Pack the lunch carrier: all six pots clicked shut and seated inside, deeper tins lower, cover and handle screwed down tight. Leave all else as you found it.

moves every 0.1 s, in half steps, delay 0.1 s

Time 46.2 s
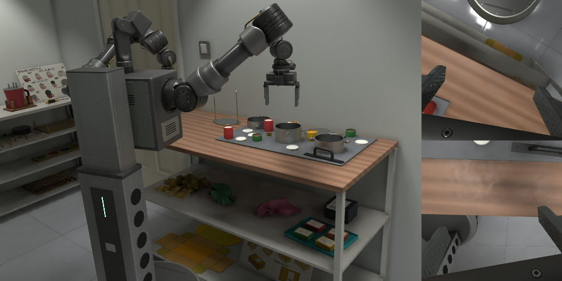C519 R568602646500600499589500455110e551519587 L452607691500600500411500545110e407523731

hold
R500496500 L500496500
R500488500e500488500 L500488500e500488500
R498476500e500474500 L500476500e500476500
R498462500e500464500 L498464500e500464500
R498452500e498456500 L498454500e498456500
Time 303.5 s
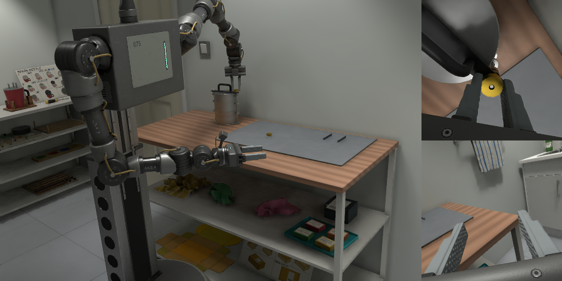C519 R542629589600500507507500400064e411627570 L531615795500600500596500472024e504500753

L498500500500610500500
L498500500500614500500
L498500500500612500500
L498500500500612500500
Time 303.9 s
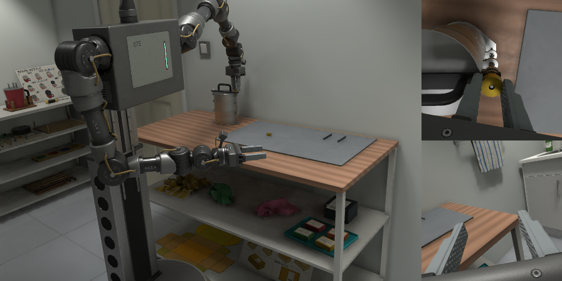C519 R542629589600500507507500400064e411627570 L531615795500600500546500411024e510500750

L498500500500612500500
L498500502500612500500
L498500502500612500500
L498500502500612500500
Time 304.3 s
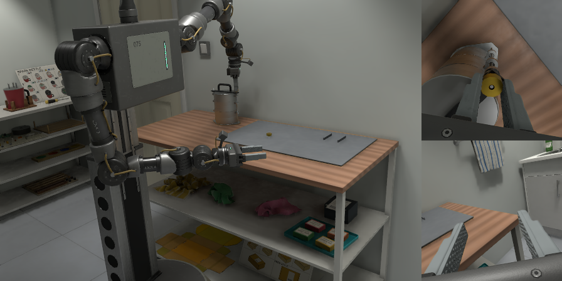C519 R542629589600500507507500400064e411627570 L531615795500600500468500405024e516501747

L498500502500610500500
L498500502500612500500
L498500502500612500500
L498500502500612500500
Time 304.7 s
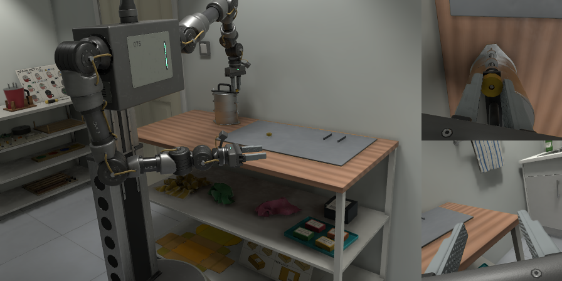C519 R542629589600500507507500400064e411627570 L531615795500600500409500458024e522504745

L498500502500612500500
L498500502500610500500
L498500502500606500500
L498500502500568500500
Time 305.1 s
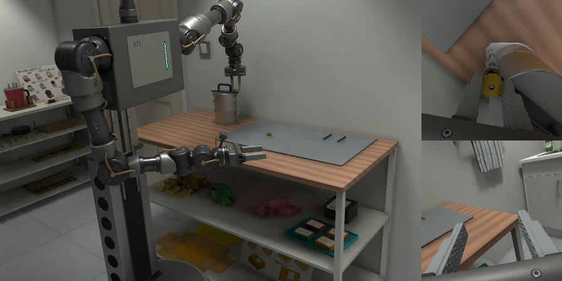C519 R542629589600500507507500400064e411627570 L531615795500600500406500535024e527507743

L498500502500528500500
hold
hold
L498500502500498500510
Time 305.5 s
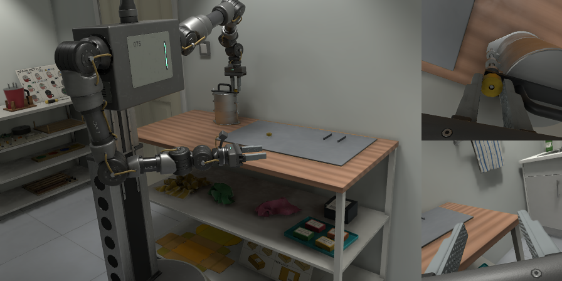C519 R542629589600500507507500400064e411627570 L531615795500600500416500555024e527508743

L498500502500498500509
hold
hold
L502498500500492500500
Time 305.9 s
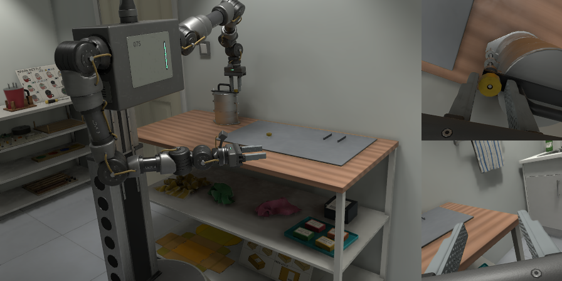C519 R542629589600500507507500400064e411627570 L530615796500600500416500554033e527508743

L502498498500456500500
L500498500502416500500e481480508
L500500500500396500500
L500498498500390500500
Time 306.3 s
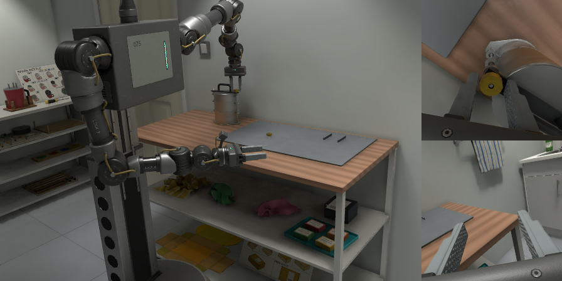C519 R542629589600500507507500400064e411627570 L531615796500600500400500508033e524505744

L498500500500390500500
L500500500500390500500
L500500500500390500500
L500498498500390500500
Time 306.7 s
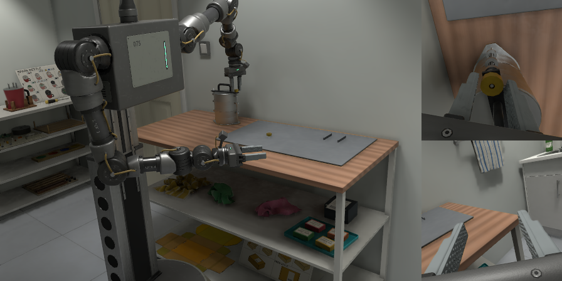C519 R542629589600500507507500400064e411627570 L531615796500600499418500443033e520503746

L498498500500390500500
L500498500500390500500
L500498500500390502500
L500500498500392502500
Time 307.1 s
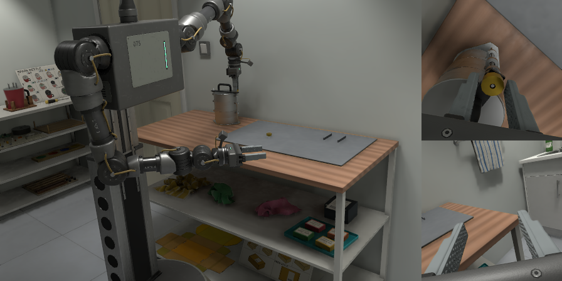C519 R542629589600500507507500400064e411627570 L531615796500600499493499400033e513500749

L500500500502392500500
L500500500502392500500
L500498500500390500500
L500498500500390500500
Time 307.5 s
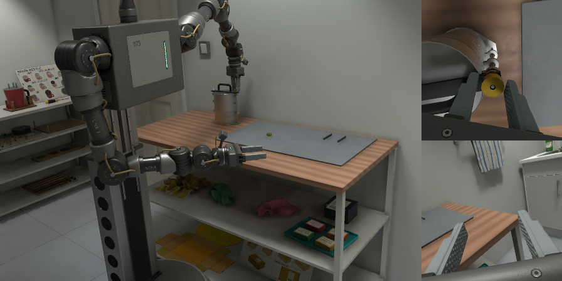C519 R542629589600500507507500400064e411627570 L531615796500600500565500424033e508500751

L500498500500390500500
L500500498500390500500
L500500500500390500500
L500500500500392500500
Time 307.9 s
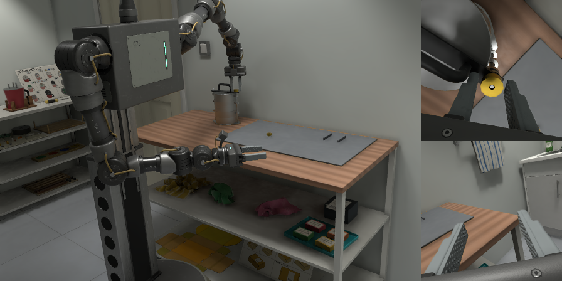C519 R542629589600500507507500400064e411627570 L531615796500600500600500492033e502501754

L500498500500390500500
L500498500500390502500
L500500500500390502500
L500500498500392500500
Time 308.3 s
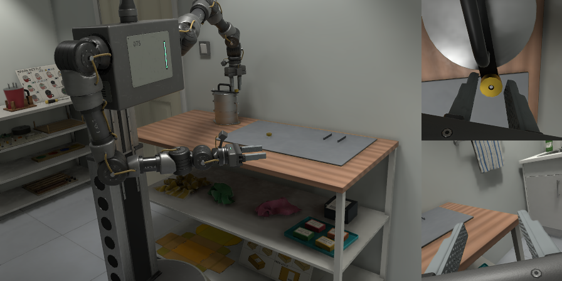C519 R542629589600500507507500400064e411627570 L531614796500600500576500565033e496504757

L498500500500392500500
L498500500500392500500
L500500500500390500500
L500498498500398500500
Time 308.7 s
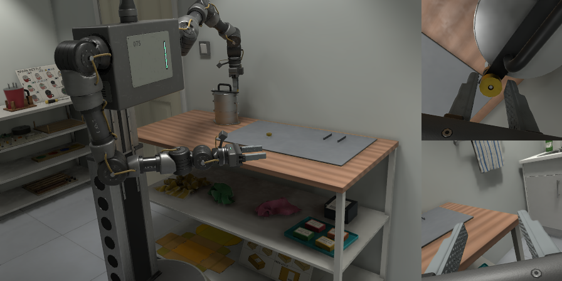C519 R542629589600500507507500400064e411627570 L531615796500600500508500600033e491508760

L500498500500434500500
L500500500500474500500
hold
L500500498500500500485
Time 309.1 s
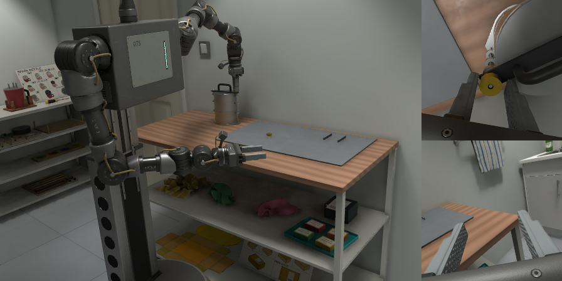C519 R542629589600500507507500400064e411627570 L531615796500600500478500598033e490510760

hold
hold
hold
hold
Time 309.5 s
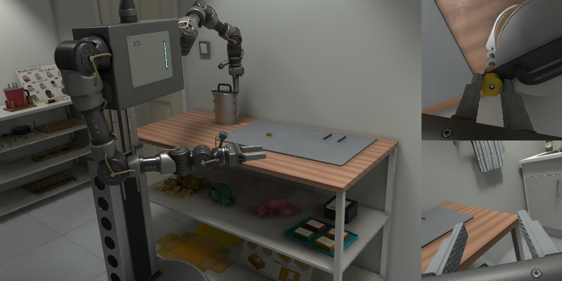C519 R542629589600500507507500400064e411627570 L531615795500600500478500598024e490510760

hold
L498498502500500500492
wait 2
L498498502500544500500
L500500500500588500500
L500500500500610500500
L500498500500614500500
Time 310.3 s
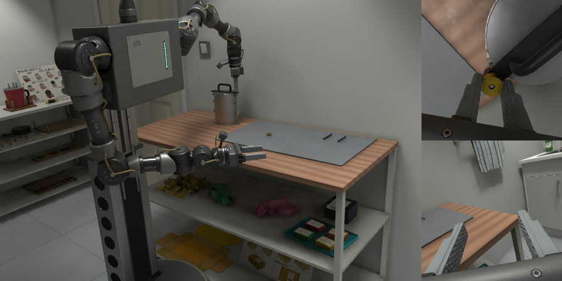C519 R542629589600500507507500400064e411627570 L531615795500600500527500596024e492507759

L498500502500612500500
L498500502500610500500
L498500502502610500500
L498500502502610500500
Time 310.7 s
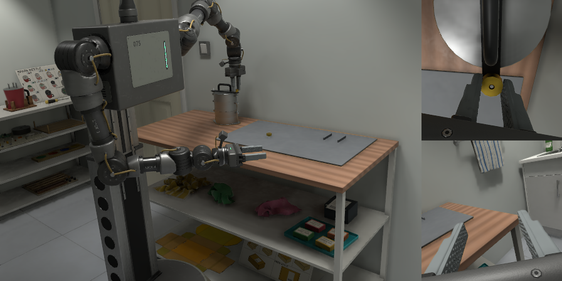C519 R542629589600500507507500400064e411627570 L531615795500600500588500548024e498503756

L500500502502610500500
L500500502502610500500
L498500502502610500500
L498500502502612500500
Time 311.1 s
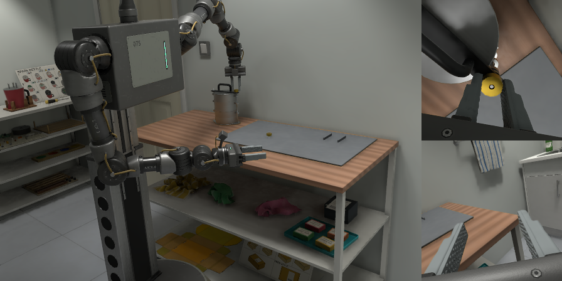C519 R542629589600500507507500400064e411627570 L531615795500600500596500471024e504501753

L498500502500610500500
L498500502500610500500
L498500502500610498500
L500500502500610498500
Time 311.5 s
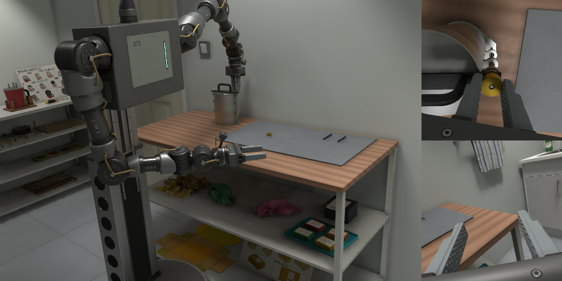C519 R542629589600500507507500400064e411627570 L531615795500600500547500412024e510500750

L500500500500610500500
L498500500500612500500
L498500500500612500500
L498500502500610500500
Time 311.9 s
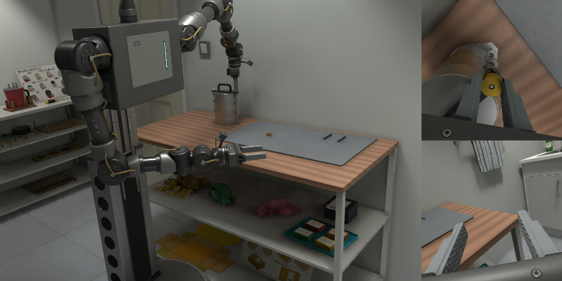C519 R542629589600500507507500400064e411627570 L531615795500600500470500405024e516501748

L498500502500610500500
L498500502500610500500
L498500500500610500500
L498500500500610500500
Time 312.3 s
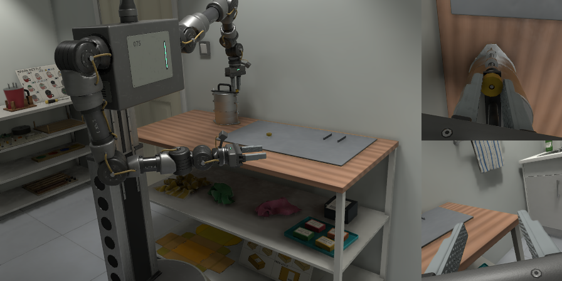C519 R542629589600500507507500400064e411627570 L531615795500600500411500455024e521503745

L498500500500610500500
L498500500500610500500e517514494
L498500502500610500500
L498500500500602500500
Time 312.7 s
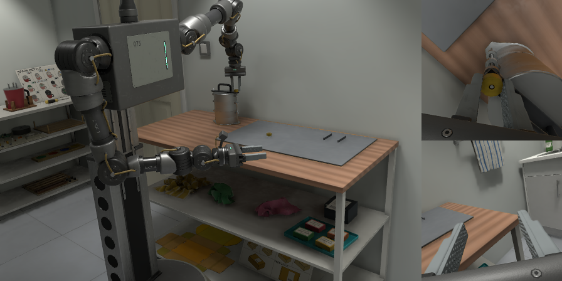C519 R542629589600500507507500400064e411627570 L531615795500600500405500532024e525506743

L498500500500566500500
L498500500500526500500
hold
hold
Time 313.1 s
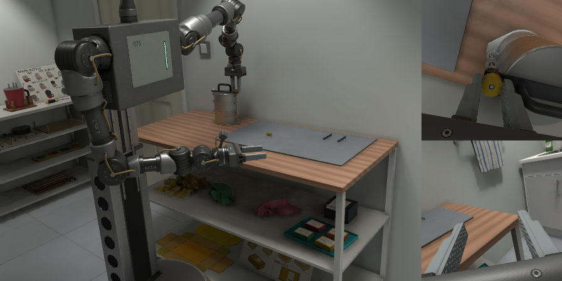C519 R542629589600500507507500400064e411627570 L531615795500600500418500558024e527508743

L498500502500500500510
L498500500500500500509
hold
hold
L500496500
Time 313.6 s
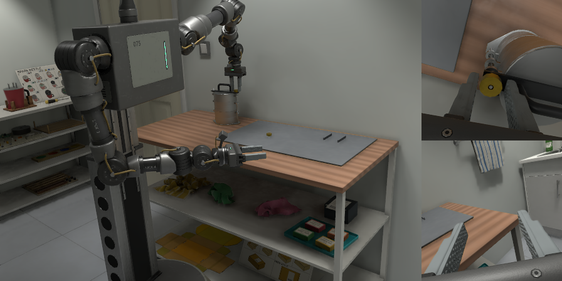C519 R542629589600500507507500400064e411627570 L531615796500600500419500558033e527508743

L500484500
L500466500e509488489
L500444500
L500428496500498500500
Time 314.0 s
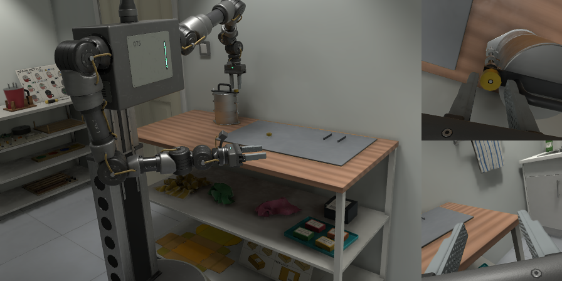C519 R542629589600500507507500400064e411627570 L531609796500600500419500558033e528505741

L507416485500484500500
L513418469500466500509
L527456444500440500500
L537504423500418500500
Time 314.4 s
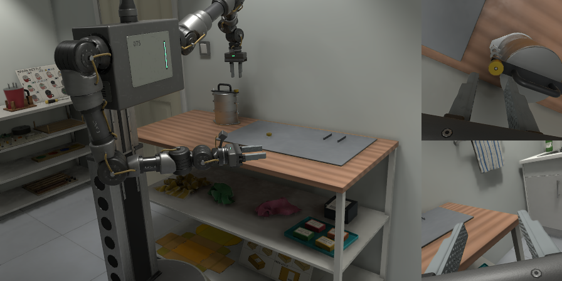C519 R541629589600500507507500400064e411627570 L534594790500600500407500537042e529492733

L542542414500406500500
L544560414498404500500
L542570414498404500500
L542572414500404500500
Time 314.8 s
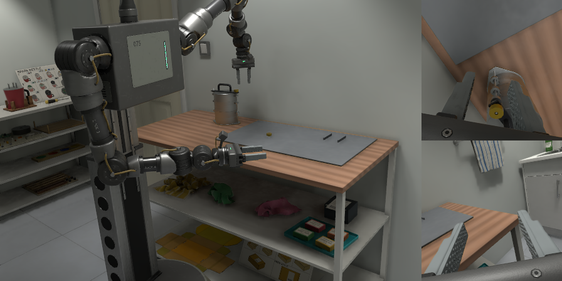C519 R542629589600500507507500400064e411627570 L543606771500600500405500470042e533489727

L540570413500404500500
L540570411500404500500e516526499
L542572414500404500500
L542574414500404500500
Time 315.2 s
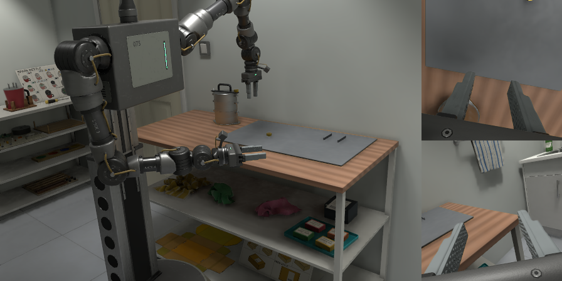C519 R542629589600500507507500400064e411627570 L551621754500600500445500416042e536494727

L542572414500402500500
L542570414500404500500
L542568418500408500500e512566519
L537566421500414500500e512574517
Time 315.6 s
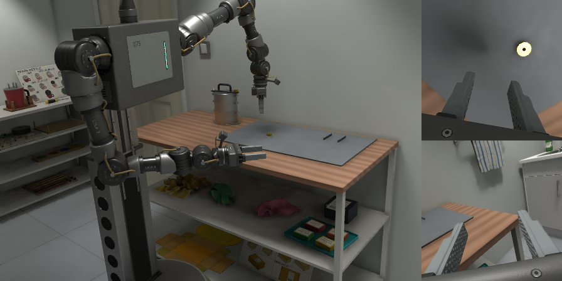C519 R542629589600500507507500400064e411627570 L560636736500600500510500401042e539506732

L530560439500432500500
L522554456500454498500
L512544475500474498500
L503532490
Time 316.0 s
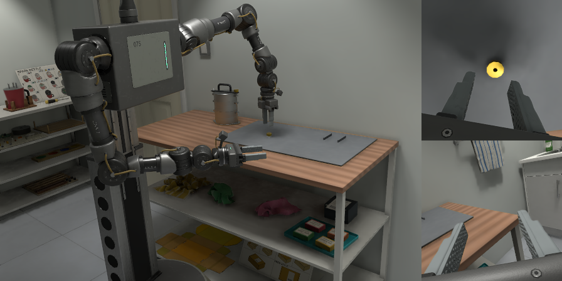C519 R542629589600500507507500400064e411627570 L565647726500600500546500411042e539521735

L500516498
hold
L500500498500500500500
hold
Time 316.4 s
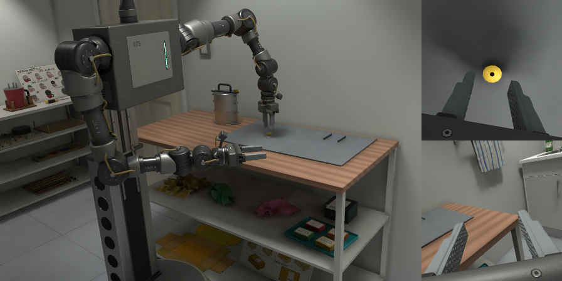C519 R542629589600500507507500400064e411627570 L565649726500600500546500411042e539523736

L500500500
hold
L500506500
L500520500
L500530500
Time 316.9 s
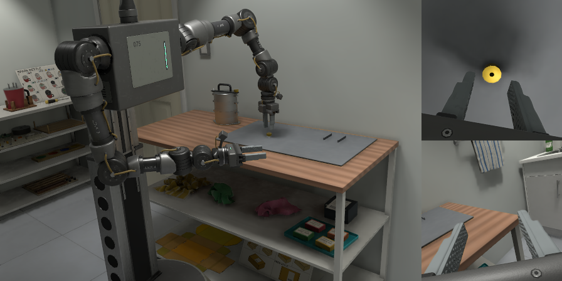C519 R542629589600500507507500400064e411627570 L565650726500600500547500411042e539525737

L500532502
L500528500
L502522500
L500514498
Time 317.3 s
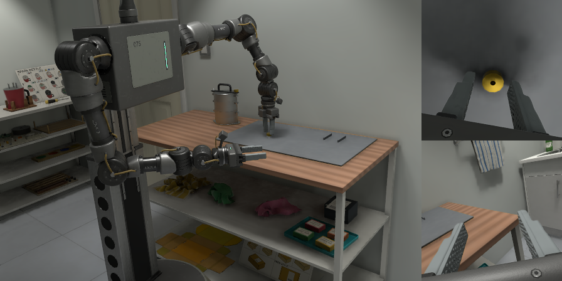C519 R542629589600500507507500400064e411627570 L565657726500600500547500411042e539531736

L500506498
L500502498500500500469
L500500500
hold
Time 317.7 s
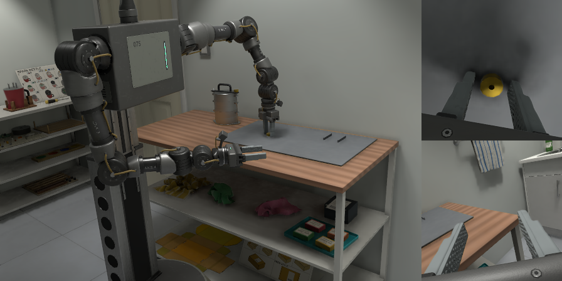C519 R542629589600500507507500400064e411627570 L565658726500600500546500411038e540531735

hold
hold
hold
L500488500
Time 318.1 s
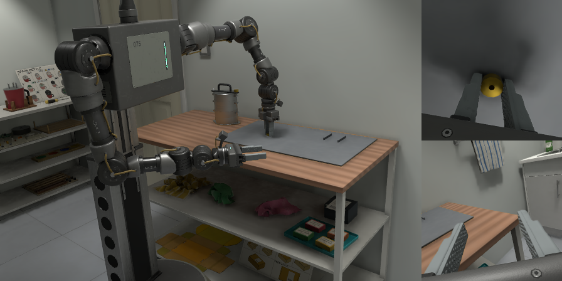C519 R542629589600500507507500400064e411627570 L565658726500600500546500411026e540531735

L500470500
L496456504500492500500e480468516
L487448515500478500500e487446507
L477446532500456500500e490434501
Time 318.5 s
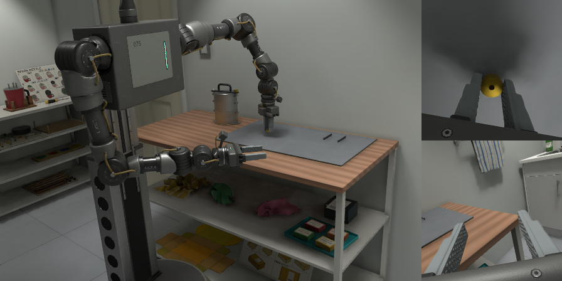C519 R542629589600500507507500400064e411627570 L564651727500600500552500415026e537525738

L465446549500432500500e488430499
L456450562500416500500e484430499
L451452570500408500500
L449450572500404502500
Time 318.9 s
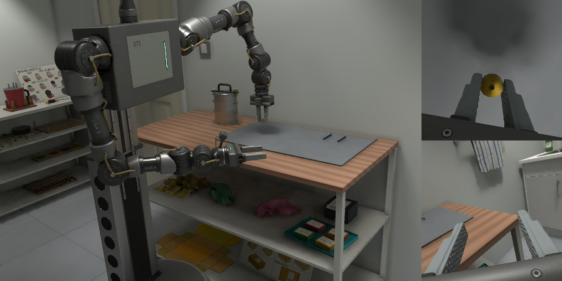C519 R542629589600500507507500400064e411627570 L556640739501600500590499456026e534511738

L449450570500406502500
L449450570500404502500
L449452570502404500500
L449452570502406500500
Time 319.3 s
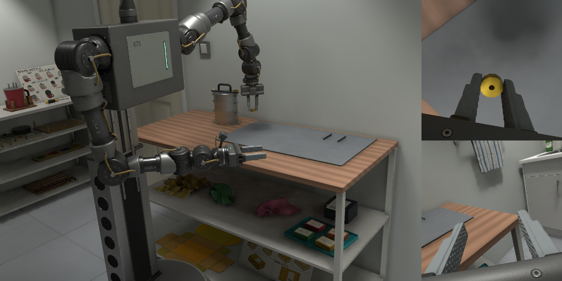C519 R542629589600500507507500400064e411627570 L546630753500600500598500522026e527500740

L449450572500404500500
L451450570500404502500e463466509
L449450570500404502500e463468509
L452450568500406500500
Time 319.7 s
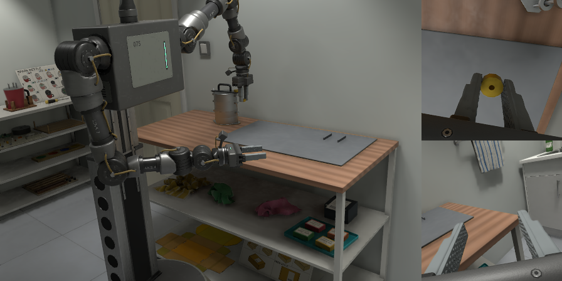C519 R542629589600500507507500400064e411627570 L536619768500600500561500579026e519493742

L452450568500406500500
L452450568500406500500
L452450568500404500500
L452450568500404500500
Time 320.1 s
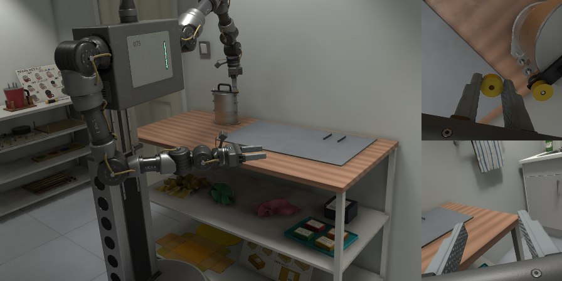C519 R542629589600500507507500400064e411627570 L526609782500600500497500600026e507488745

L452452568500406502500
L451460570500404502500
L452474568500404500500
L452484568502406500500
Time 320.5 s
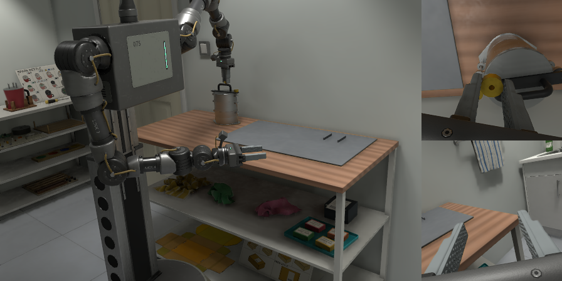C519 R542629589600500507507500400064e411627570 L516601796500600499435501576026e495487750

L451492570502406500500e439532532
L454496566500408500500e430546538
L456498564500410500500e430560538
L459498556500422502500e447562531
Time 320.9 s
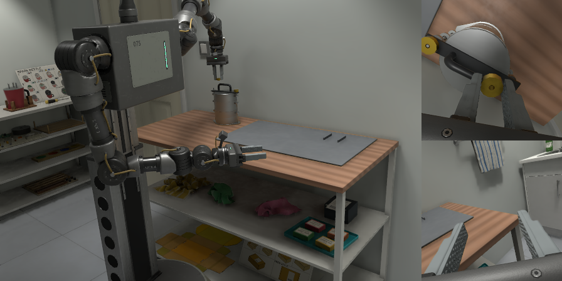C519 R542629589600500507507500400064e411627570 L506600810501600500402501518026e481496757

L468500545500436502500e470556523
L477504532502452502500e484546517
L488512519502470502500
L493512509500486500500
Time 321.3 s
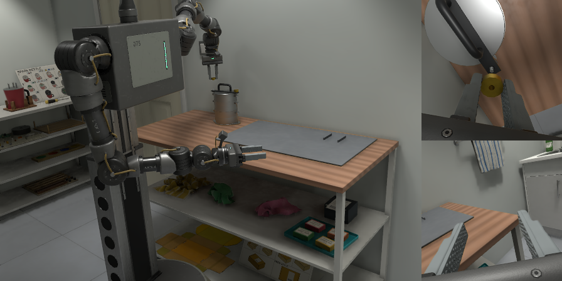C519 R542629589600500507507500400064e411627570 L500601818500600500402500482026e477506761

L498504504500496500500
hold
hold
L500500498
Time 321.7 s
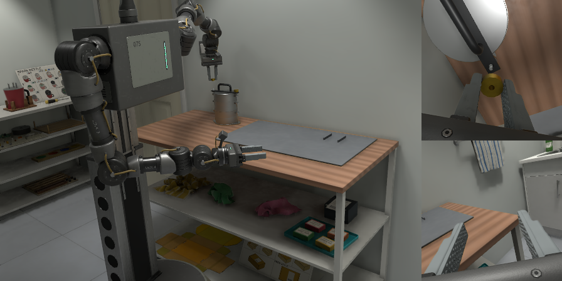C519 R542629589600500507507500400064e411627570 L500602818500600500402500480026e477507761

L500504498
L500518500e495520506
L502534500e495536510
L502540500e497542510
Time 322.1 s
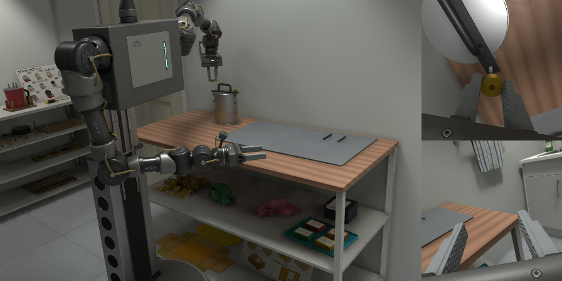C519 R542629589600500507507500400064e411627570 L500606818500600500402500480026e476511762

L500538500e499538508
L500526500e497530506
L500516500e498520504
L498512498e498520504
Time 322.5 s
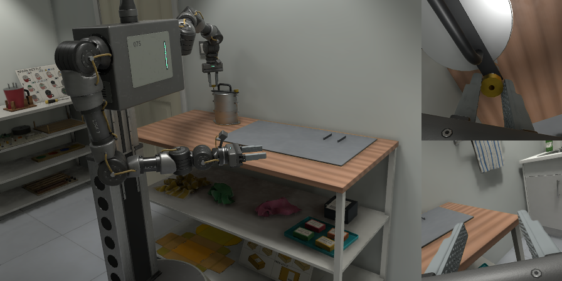C519 R542629589600500507507500400064e411627570 L501612818500600500402500480026e476518764

L498512500
L500512500
L500512500
hold
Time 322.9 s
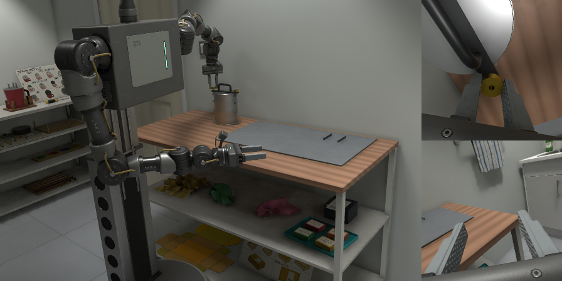C519 R542629589600500507507500400064e411627570 L500614818500600500402500480026e476520764

L500504500
hold
hold
L500500500
hold
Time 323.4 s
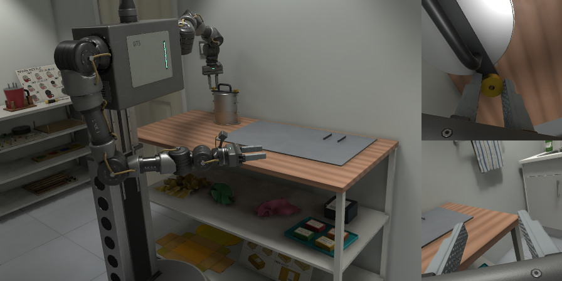C519 R542629589600500507507500400064e411627570 L500614818500600500402500480026e476521764

hold
hold
L500502500500544500500e500500500
L500504500500590500500
L500504500500614500500
